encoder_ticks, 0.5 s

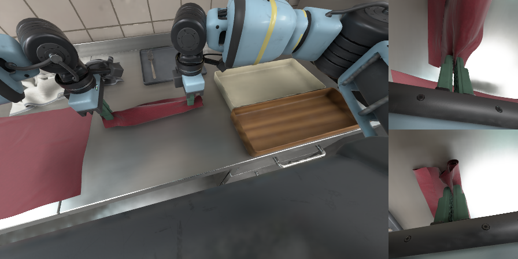R joints 124 26 -92 98 92 -88 -19, 517 -85 48, 6 1 -100, -100 -2 -6, 4. L joints 129 38 -99 102 -86 84 -26, 522 171 46, 6 0 -100, -100 0 -6, 5. Torso joints 379. Base. Head -14 57. Camera 192 -17 387, 52 -13 -84, -25 -97 0
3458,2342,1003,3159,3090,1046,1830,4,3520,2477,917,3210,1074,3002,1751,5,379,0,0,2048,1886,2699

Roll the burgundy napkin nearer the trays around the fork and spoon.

3501,2362,1022,3229,3080,1032,1879,0,3575,2503,925,3281,1067,3008,1799,4,380,0,0,2048,1886,2699
